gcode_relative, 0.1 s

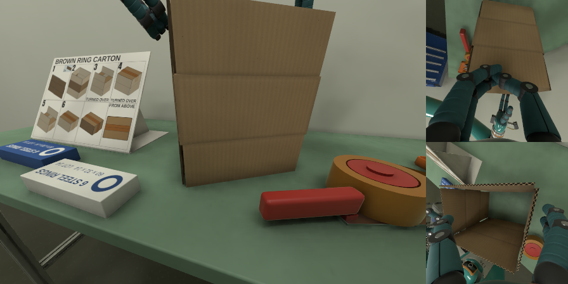R 550 -178 287, 17 45 -88, 17 -89 -42, 126, tips 0 -85 140, 12 83 141, -12 84 141. L 471 33 258, 6 -66 -75, 100 10 -1, 0, tips 0 -1 141, 12 1 143, -12 3 143. Base. Head -8 22. Camera 197 -13 176, 92 -13 -37, -14 -99 0

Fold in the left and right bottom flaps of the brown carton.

T1 G91 G1 X-0.8 Y11.8 Z-3.8 A-0.7 B-0.1 C-0.2 S126.1
T1 M100 (thumb) 0.0 1.9 -0.1
T1 M100 (index) 0.0 0.3 -1.1
T1 M100 (middle) 0.0 -0.5 -1.0
T2 G91 G1 X1.4 Y-14.6 Z-3.6 A0.7 B0.0 C0.0 S0.0
T2 M100 (middle) 0.0 -1.1 1.2
